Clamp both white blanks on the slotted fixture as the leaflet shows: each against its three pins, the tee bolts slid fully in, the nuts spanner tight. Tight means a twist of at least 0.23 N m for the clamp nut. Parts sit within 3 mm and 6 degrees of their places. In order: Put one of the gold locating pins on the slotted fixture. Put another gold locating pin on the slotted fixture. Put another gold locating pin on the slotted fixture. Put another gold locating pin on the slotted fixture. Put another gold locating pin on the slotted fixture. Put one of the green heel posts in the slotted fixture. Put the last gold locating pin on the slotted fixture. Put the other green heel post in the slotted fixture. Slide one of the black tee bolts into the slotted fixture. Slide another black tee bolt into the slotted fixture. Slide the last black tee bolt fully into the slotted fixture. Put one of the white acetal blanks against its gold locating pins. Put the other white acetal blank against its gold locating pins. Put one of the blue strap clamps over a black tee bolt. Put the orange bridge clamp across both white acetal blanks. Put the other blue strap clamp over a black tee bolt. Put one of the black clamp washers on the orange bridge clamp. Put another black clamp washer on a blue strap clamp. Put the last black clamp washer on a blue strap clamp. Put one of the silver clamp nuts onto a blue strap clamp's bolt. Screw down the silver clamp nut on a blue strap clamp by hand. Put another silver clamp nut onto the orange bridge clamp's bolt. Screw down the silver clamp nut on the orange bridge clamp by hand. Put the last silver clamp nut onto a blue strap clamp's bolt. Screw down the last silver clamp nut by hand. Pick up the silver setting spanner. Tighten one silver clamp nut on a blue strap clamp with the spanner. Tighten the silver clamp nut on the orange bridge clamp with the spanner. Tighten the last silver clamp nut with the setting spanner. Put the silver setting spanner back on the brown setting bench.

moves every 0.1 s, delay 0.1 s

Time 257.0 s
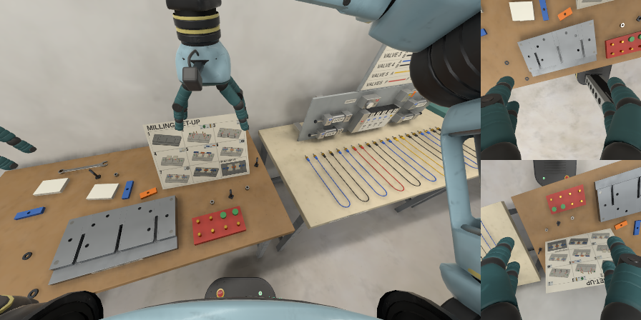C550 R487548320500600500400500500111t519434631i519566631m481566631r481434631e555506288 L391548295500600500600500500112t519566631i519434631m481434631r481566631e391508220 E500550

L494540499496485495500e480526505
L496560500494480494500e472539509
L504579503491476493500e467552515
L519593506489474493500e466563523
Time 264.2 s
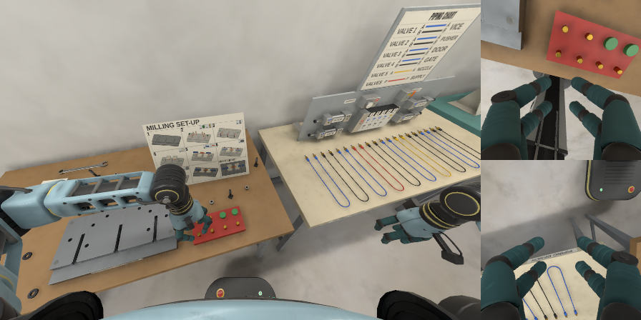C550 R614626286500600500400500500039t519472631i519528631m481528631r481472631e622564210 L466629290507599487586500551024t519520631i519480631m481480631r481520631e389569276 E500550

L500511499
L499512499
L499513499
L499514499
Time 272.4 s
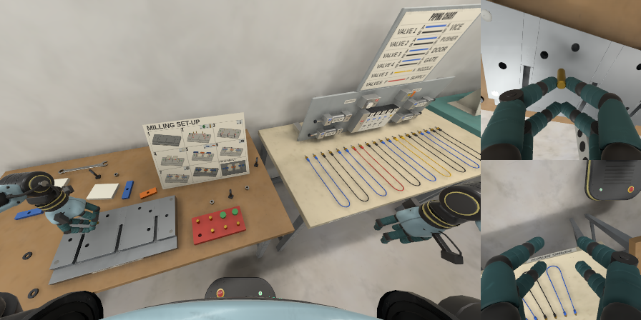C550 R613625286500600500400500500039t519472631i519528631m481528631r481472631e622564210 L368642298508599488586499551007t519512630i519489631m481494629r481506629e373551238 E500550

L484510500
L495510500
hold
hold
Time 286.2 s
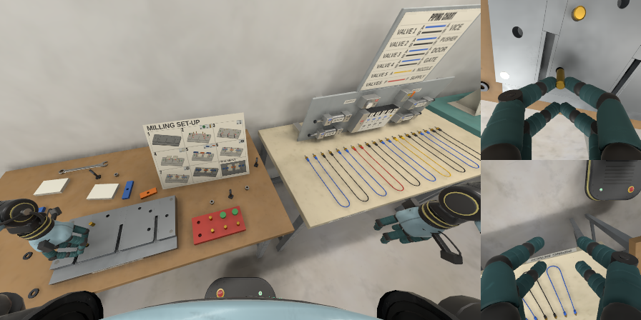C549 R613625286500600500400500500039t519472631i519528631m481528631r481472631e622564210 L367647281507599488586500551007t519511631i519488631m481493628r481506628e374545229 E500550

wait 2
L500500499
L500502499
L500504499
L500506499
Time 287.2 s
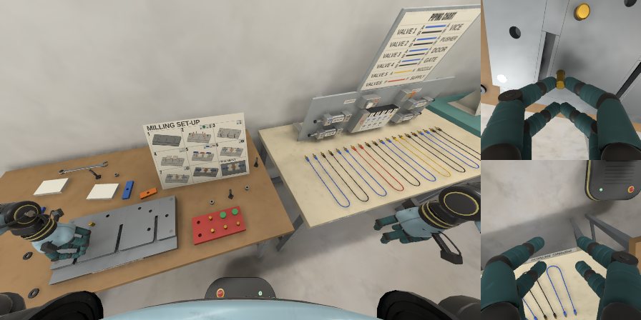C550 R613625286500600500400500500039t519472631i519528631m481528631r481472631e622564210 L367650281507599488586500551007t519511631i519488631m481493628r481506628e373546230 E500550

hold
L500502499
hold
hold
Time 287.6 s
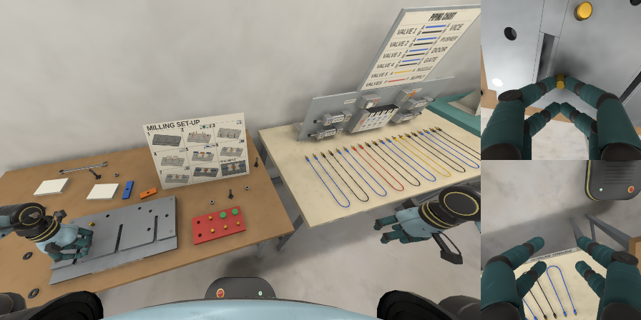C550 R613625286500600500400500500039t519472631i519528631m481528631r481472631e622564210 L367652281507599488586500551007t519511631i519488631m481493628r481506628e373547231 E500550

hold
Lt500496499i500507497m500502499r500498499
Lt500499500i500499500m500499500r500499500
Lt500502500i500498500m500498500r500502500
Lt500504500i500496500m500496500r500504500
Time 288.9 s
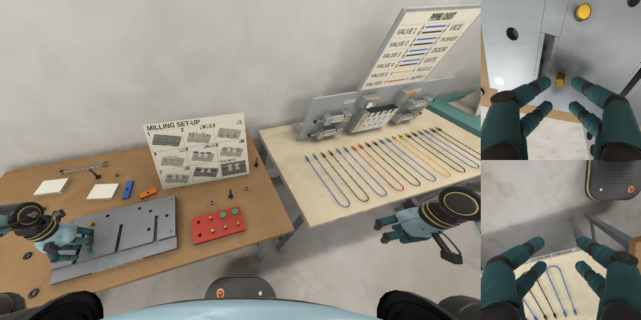C550 R613625286500600500400500500039t519472631i519528631m481528631r481472631e622564210 L367650281507599488586500551024t519520631i519480631m481481631r481519631e373546231 E500550

L539472504
L559479506
L576487508e499503501
L587494509e498511513
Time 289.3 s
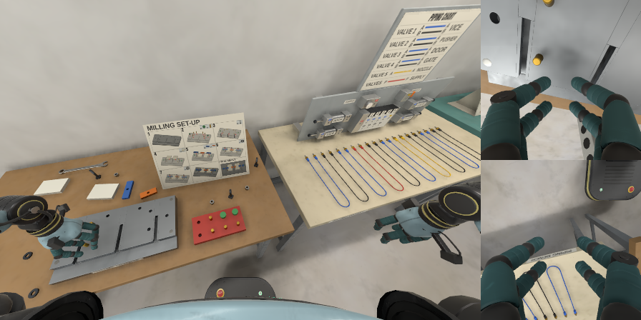C549 R613625286500600500400500500039t519472631i519528631m481528631r481472631e622564210 L379642283506599488586500551024t519520631i519480631m481480631r481519631e374542228 E500550

L592498510e497520523
L594500510
L595500510
L595500510
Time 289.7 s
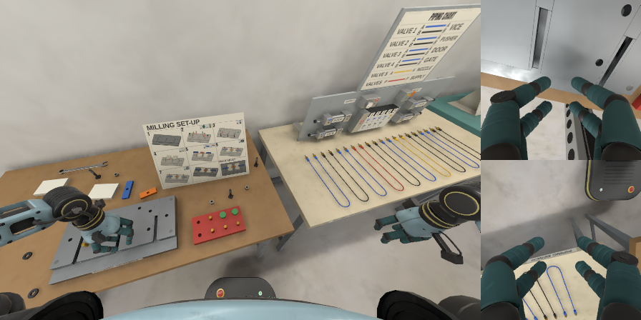C549 R613625286500600500400500500039t519472631i519528631m481528631r481472631e622563210 L407641286506599488586501551024t519520631i519480631m481480631r481519631e373547233 E500550

L595499510
L595499510e517549564
L595499510e527551569
L595499510e538550572
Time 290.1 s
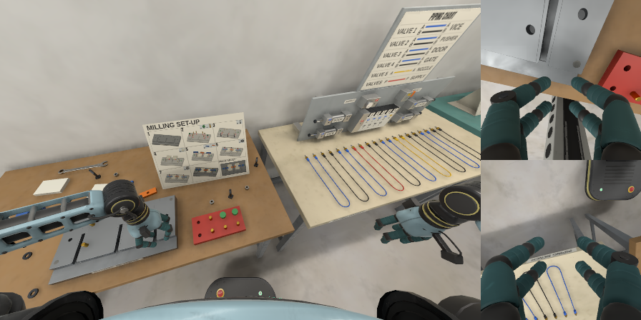C550 R613625286500600500400500500039t519472631i519528631m481528631r481472631e622564210 L437641289506599488586501551024t519520631i519480631m481480631r481519631e375560249 E500550

L591501509e547547569
L584502509
L572507506
L556512505
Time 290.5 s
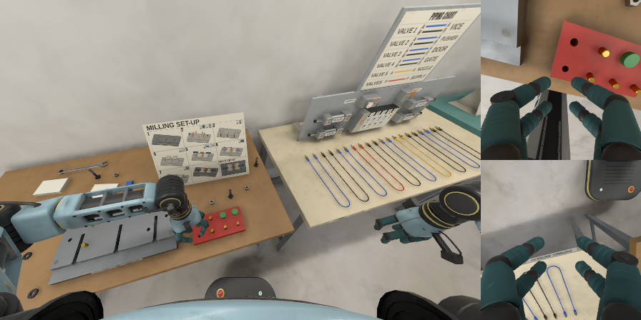C550 R613625286500600500400500500039t519472631i519528631m481528631r481472631e622563210 L464642292506599487586501551024t519520631i519480631m481480631r481519631e388575271 E500550

L538516502
L521516501
L508513499
L502508499
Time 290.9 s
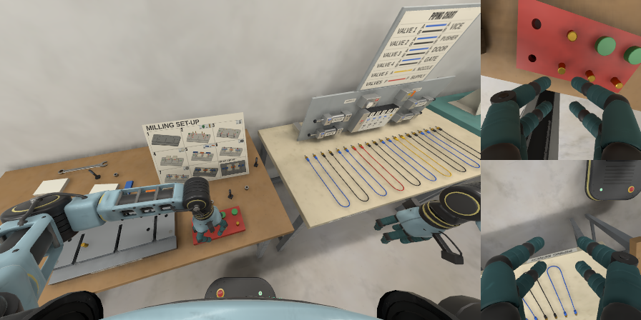C550 R613625286500600500400500500039t519472631i519528631m481528631r481472631e621564210 L476646293506599488586501551024t519520631i519480631m481480631r481519631e399583280 E500550

hold
hold
hold
hold
hold
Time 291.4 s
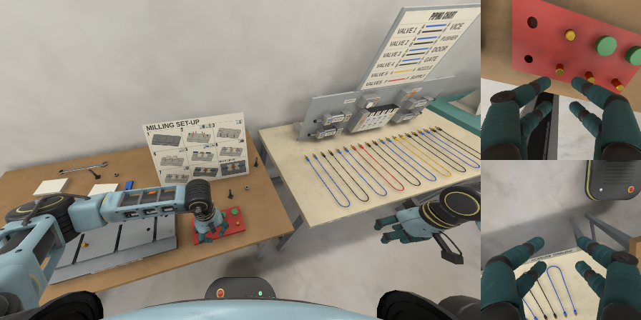C550 R613625286500600500400500500039t519472631i519528631m481528631r481472631e622564210 L477648293507599488586500551024t519520631i519480631m481480631r481519631e400584280 E500550

hold
L498500499
L497500499
hold
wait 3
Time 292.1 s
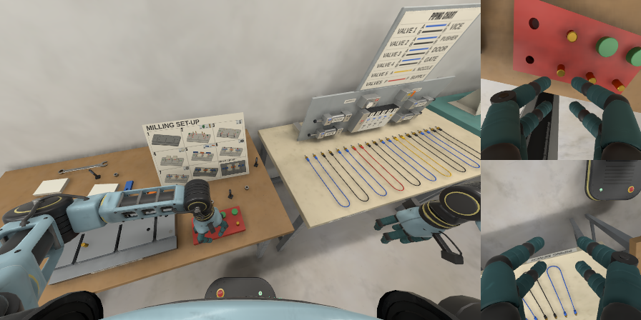C550 R613625286500600500400500500039t519472631i519528631m481528631r481472631e622564210 L477648293507599488586500551024t519520631i519480631m481480631r481519631e400584280 E500550

L499508499
L499516499
L499521499
L499521498
L499515499
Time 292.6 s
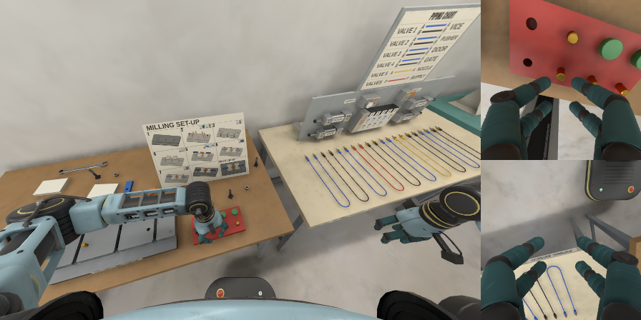C550 R613625286500600500400500500039t519472631i519528631m481528631r481472631e622564210 L477651293507599488586500551024t519520631i519480631m481480631r481519631e400585279 E500550

hold
L499503499
hold
hold
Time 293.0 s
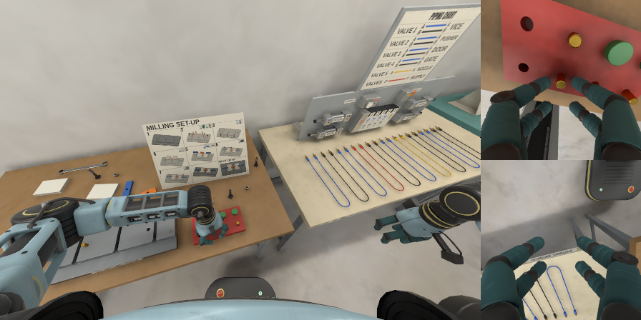C550 R613625286500600500400500500039t519472631i519528631m481528631r481472631e622564210 L477655293507599488586500551024t519520631i519480631m481480631r481519631e401586279 E500550

hold
Lt500495500i500505500m500505500r500496500
hold
Lt500495500i500505500
Lt500495500i500505500m500505500r500496500
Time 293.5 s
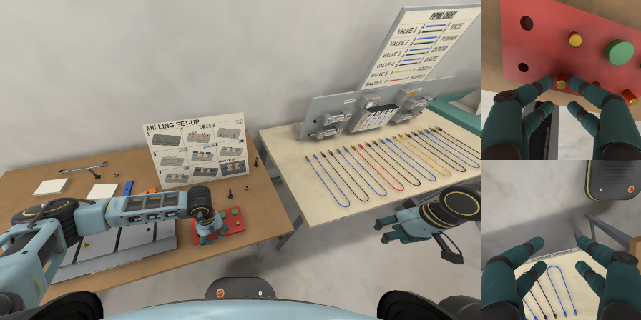C550 R613625286500600500400500500039t519472631i519528631m481528631r481472631e622564210 L477655293507599488586500551018t519517631i519483631m481483631r481517631e401586278 E500550

Lt500495500i500505500m500505500r500496500
Lr500496500
Lt500499499i500502499m500501499r500499500
Lt500496498i500507497m500505498r500496498
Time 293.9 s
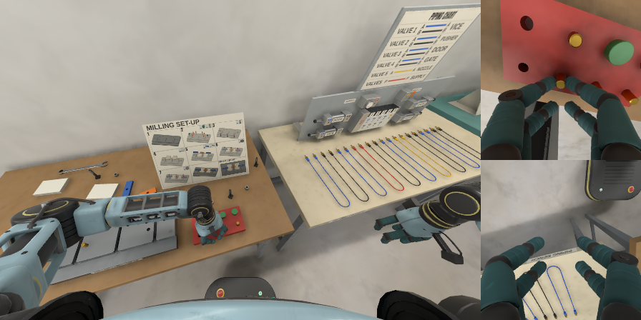C550 R613625286500600500400500500039t519472631i519528631m481528631r481472631e622564210 L477655293507599488586500551009t519512632i519487631m481488631r481513631e401586278 E500550

Lt500493497i500511495m500509496r500492496
Lt500491496i500513494m500511495r500490495
L499497499i500512495r500492497
L499492499t500492497i500513495m500506498
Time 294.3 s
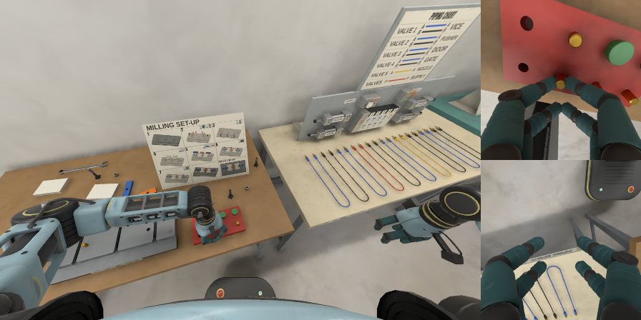C550 R613625286500600500400500500039t519472631i519528631m481528631r481472631e622564210 L477655293507599488586500551007t519511630i519488631m481495628r481507628e401586278 E500550

L499486499
L499480499
L494475500
L484471501
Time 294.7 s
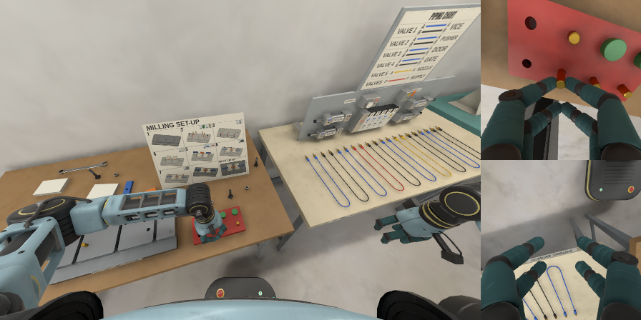C550 R613625286500600500400500500039t519472631i519528631m481528631r481472631e622564210 L476651293507599488586500551007t519511631i519488631m481495629r481507628e400585279 E500550

L469473503
L454479506
L441487507
L434493508
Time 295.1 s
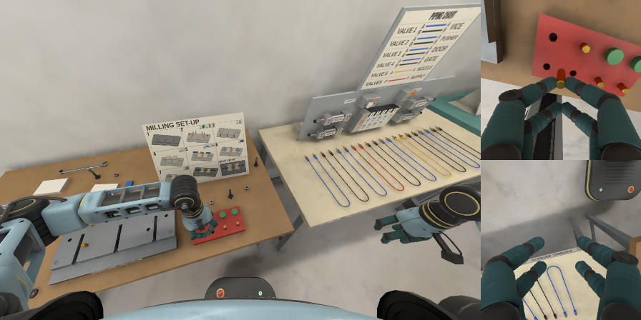C550 R613625286500600500400500500039t519472631i519528631m481528631r481472631e621564210 L467643294507599488586500551007t519511631i519488631m481495629r481507628e393580276 E500550

L430497508
L429499508
L429500508
L428500508
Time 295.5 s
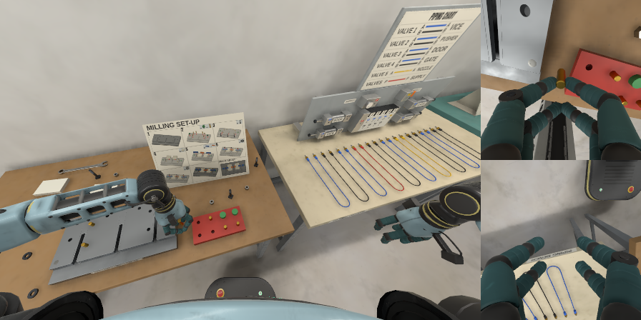C550 R613625286500600500400500500039t519472631i519528631m481528631r481472631e622564210 L449642297507599488586500551007t519511631i519488631m481495629r481507628e382570264 E500550

L428499508
L428499508
L429499508
L429499508
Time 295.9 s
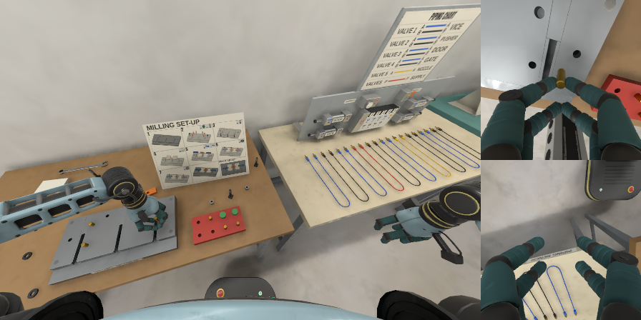C550 R613625286500600500400500500039t519472631i519528631m481528631r481472631e622564210 L424642300507599488586500551007t519511631i519488631m481495629r481507628e376562252 E500550

L429499509
L429499508
L429500508
L430500508
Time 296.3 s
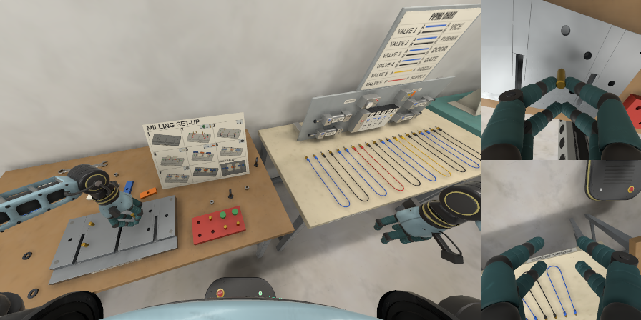C550 R613625286500600500400500500039t519472631i519528631m481528631r481472631e622564210 L402642303507599488586500551007t519511631i519488631m481495629r481507628e374556246 E500550

L433499508
L438499507
L446500506
L454501505
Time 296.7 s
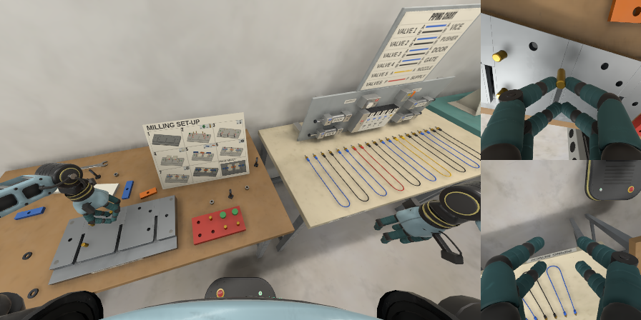C550 R613625286500600500400500500039t519472631i519528631m481528631r481472631e622564210 L382642306508599488586500551007t519511631i519488631m481495629r481507628e374555244 E500550

L466505503
L480510502
L491511500
hold
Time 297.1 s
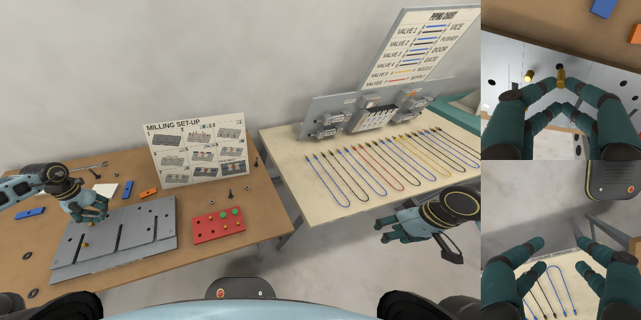C550 R613625286500600500400500500039t519472631i519528631m481528631r481472631e622564210 L371644308507599488586500551007t519511631i519488631m481495629r481507628e374556245 E500550

L500504499
hold
hold
hold
hold
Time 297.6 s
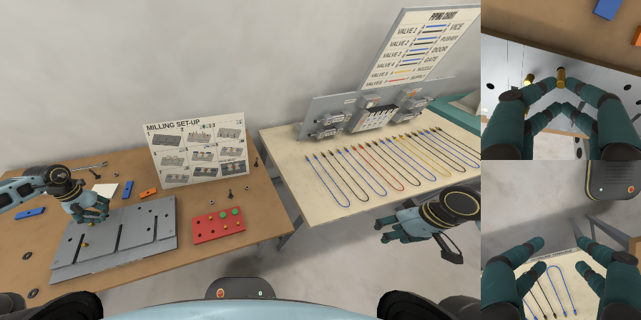C550 R613625286500600500400500500039t519472631i519528631m481528631r481472631e622564210 L371646308507599488586500551007t519511631i519488631m481495629r481507628e374557246 E500550

hold
hold
L501499499
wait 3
L500501498
L500502498
hold
hold
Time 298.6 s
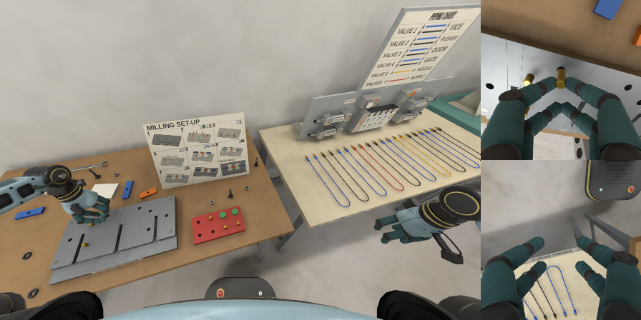C550 R613625286500600500400500500039t519472631i519528631m481528631r481472631e622564210 L371646307507599488586500551007t519511631i519488631m481495629r481507628e374557246 E500550

L500500499
L500500499
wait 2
L500501499
L500502499
L500504498
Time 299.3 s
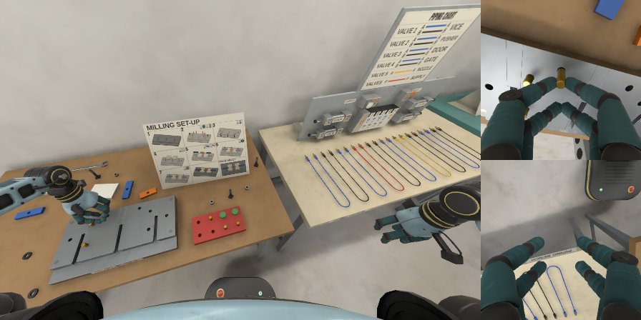C550 R613625286500600500400500500039t519472631i519528631m481528631r481472631e622564210 L371647307507599488586500551007t519511631i519488631m481495629r481507628e374557246 E500550

L500506499
L500508499
L501511499
L501510499
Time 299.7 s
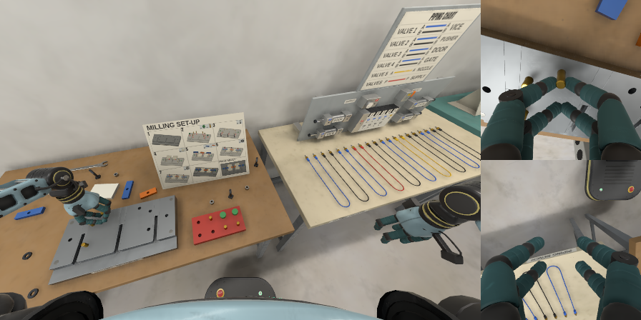C550 R613625286500600500400500500039t519472631i519528631m481528631r481472631e622564210 L371649307507599488586500551007t519511631i519488631m481495629r481507628e374558247 E500550

L501508499
L500505499
L500502499
hold
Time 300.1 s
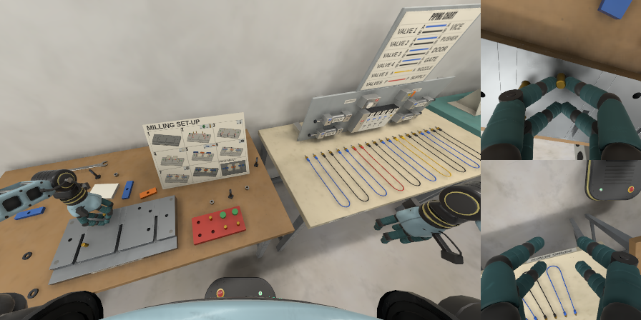C550 R613625286500600500400500500039t519472631i519528631m481528631r481472631e622564210 L371652307507599488586500551007t519511631i519488631m481495629r481507628e375559248 E500550

hold
Lt500494498i500510496m500504498r500496498
Lt500498499i500503498m500501499r500499499
Lt500501500i500499500m500499500r500501500
Lt500503500i500497500m500497500r500503500
Lt500505500i500495500m500495500r500505500
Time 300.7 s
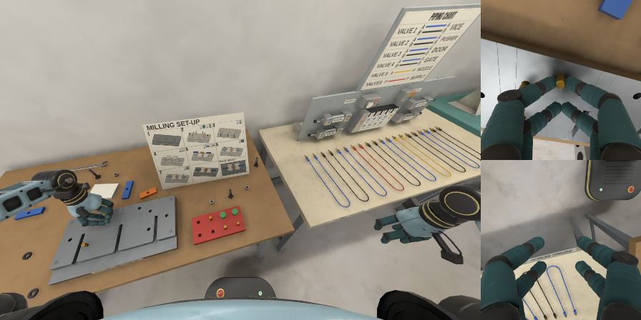C550 R613625286500600500400500500039t519472631i519528631m481528631r481472631e622564210 L371652307507599488586500551010t519513631i519487631m481494629r481508629e375559248 E500550

Lt500508500i500492500m500490501r500508501
Lt500505500i500495500m500490502r500508502
Lm500491502r500507502
L500498499
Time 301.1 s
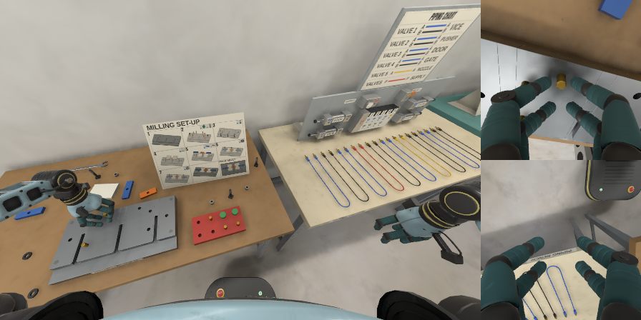C550 R613625286500600500400500500039t519472631i519528631m481528631r481472631e622564210 L371652307507599488586500551023t519520631i519481631m481485630r481516630e375559248 E500550

L500491499r500503501
L502482499
L512473498
L526470498m500499500
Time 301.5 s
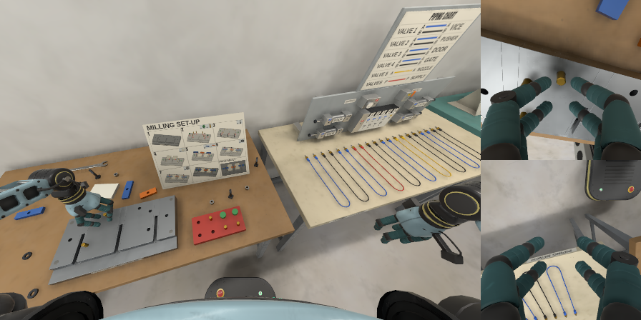C550 R613625286500600500400500500039t519472631i519528631m481528631r481472631e622564210 L371649307507599488586500551023t519520631i519480631m481481631r481519631e374559247 E500550

L545475498
L563482498
L576491497
L584496497
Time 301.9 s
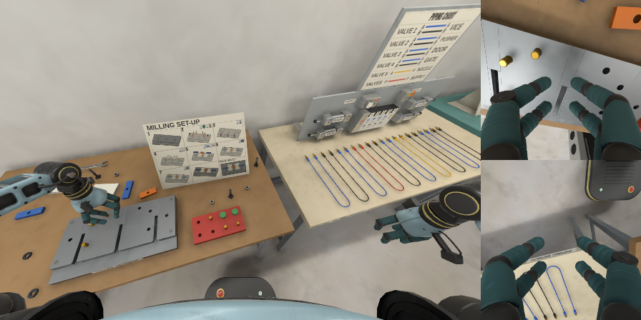C550 R613625286500600500400500500039t519472631i519528631m481528631r481472631e622564210 L385642307506599488586500551023t519520631i519480631m481480631r481520631e374555244 E500550

L588498497e504512520
L590499497
L590499497
L590499496
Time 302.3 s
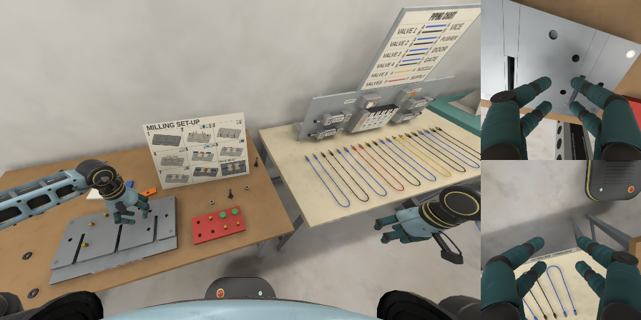C550 R613625286500600500400500500039t519472631i519528631m481528631r481472631e622564210 L408641307506599488586501551023t519520631i519480631m481480631r481520631e375558249 E500550

L590499497
L589499496
L589499497
L587500497e538529551
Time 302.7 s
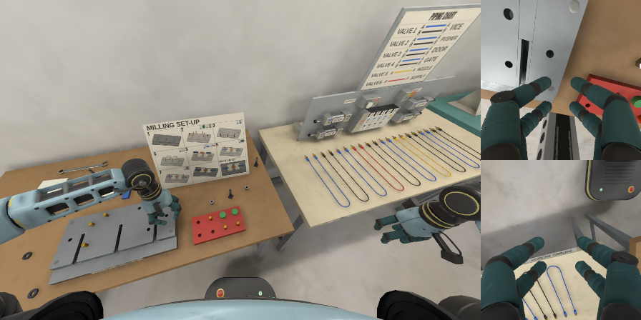C550 R613625286500600500400500500039t519472631i519528631m481528631r481472631e622564210 L436641306506599488586501551023t519520631i519480631m481480631r481520631e380567261 E500550

L582502497
L573504497
L558510496
L543514497
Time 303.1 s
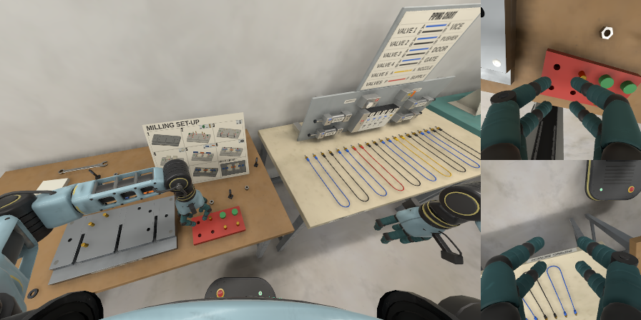C550 R613625286500600500400500500039t519472631i519528631m481528631r481472631e622564210 L462642305506599488586501551023t519520631i519480631m481480631r481520631e392576276 E500550

L526516497
L512515498
L504510499
hold
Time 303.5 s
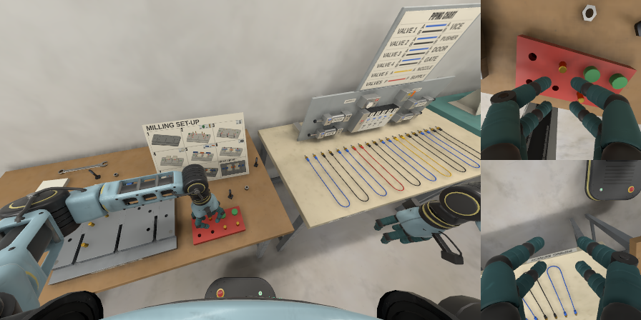C550 R613625286500600500400500500039t519472631i519528631m481528631r481472631e621564209 L473647304506599488586501551023t519520631i519480631m481480631r481520631e400581282 E500550

hold
L499500499
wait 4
L498500499
hold
hold
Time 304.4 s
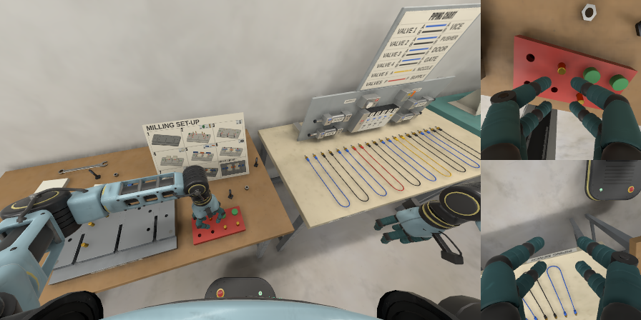C550 R613625286500600500400500500039t519472631i519528631m481528631r481472631e622564210 L473648305507599488586500551023t519520631i519480631m481480631r481520631e400581281 E500550

hold
L499508500
L499516501
L500521501
